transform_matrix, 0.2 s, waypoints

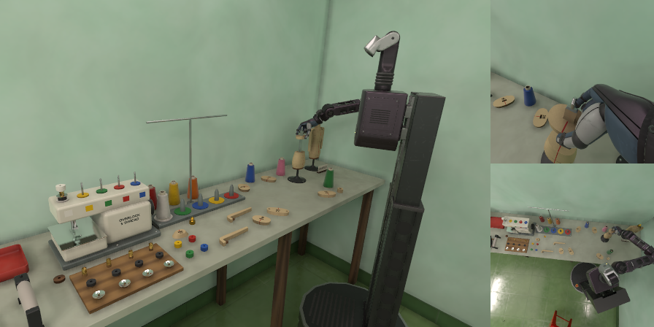R 414 -346 265, 18 45 -88, 92 -38 -1, 28, tips 12 11 104, 12 66 105, 5 38 53, -9 36 47, -18 36 42. Base. Camera 91 1348 625, 34 -89 -30, -93 -37 5
matrix: 0.338 0.925 0.176 0.414 0.808 -0.381 0.449 -0.346 0.483 -0.009 -0.876 0.265; gripper: 0.028; thumb: 0.012 0.011 0.104; index: 0.012 0.066 0.105; middle: 0.005 0.038 0.053; ring: -0.009 0.036 0.047; little: -0.018 0.036 0.042
base: 0.000 0.000 0.000

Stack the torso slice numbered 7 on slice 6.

matrix: 0.338 0.924 0.177 0.414 0.808 -0.382 0.449 -0.347 0.482 -0.009 -0.876 0.219; gripper: 0.013; thumb: 0.013 0.028 0.102; index: 0.014 0.051 0.102; ring: -0.009 0.037 0.047; little: -0.018 0.035 0.043
